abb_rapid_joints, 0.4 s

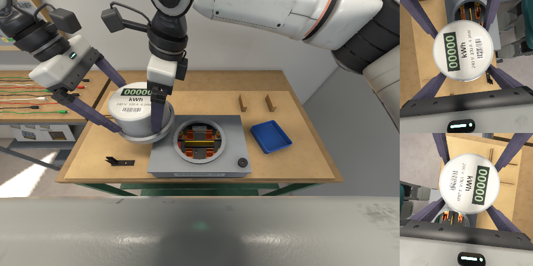R joints 99 7 -84 89 101 -79 -7, 411 116 184, 0 31 -95, 100 0 0, 128. L joints 105 64 -92 112 112 -85 -41, 410 225 184, 1 -31 -95, -100 -1 0, 128. Torso joints 339. Base. Head 0 57. Camera 140 0 474, 54 0 -84, 0 -100 0
T_ROB_R: MoveAbsJ [98.5,6.8,-84.1,89.1,100.6,-78.9,-7.0], vmax, fine, tool0;
T_ROB_R: g_MoveTo 128.0;
T_ROB_L: MoveAbsJ [105.0,64.5,-91.6,112.1,112.1,-84.9,-41.0], vmax, fine, tool0;
T_ROB_L: g_MoveTo 128.0;
Set_torso [338.8];
Set_base [0.0,0.0,0.0];
Set_head [-0.1,57.4];

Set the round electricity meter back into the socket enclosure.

T_ROB_R: MoveAbsJ [98.5,20.9,-83.2,104.6,102.1,-77.3,-5.4], vmax, fine, tool0;
T_ROB_R: g_MoveTo 127.7;
T_ROB_L: MoveAbsJ [106.8,55.8,-92.6,118.3,112.8,-77.7,-27.8], vmax, fine, tool0;
T_ROB_L: g_MoveTo 127.9;
Set_head [-0.1,57.3];
